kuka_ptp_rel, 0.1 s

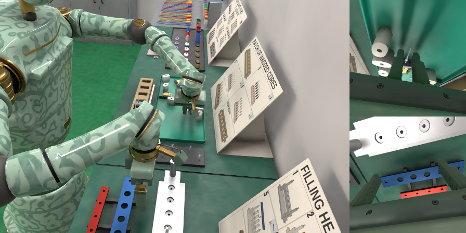R joints 97 64 -78 102 130 -120 79, 508 -355 100, 0 0 -100, 0 -100 0, 110. L joints 106 -3 -115 51 -124 113 -75, 610 92 25, 0 42 -91, -100 0 0, 16. Torso joints 227. Base. Camera 581 -816 678, -2 80 -60, 100 6 5

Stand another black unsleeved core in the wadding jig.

L: PTP_REL {A1 -0.04, A2 -0.06, A3 -0.01, A4 -0.05, A5 0.00, A6 -0.01, A7 0.02}
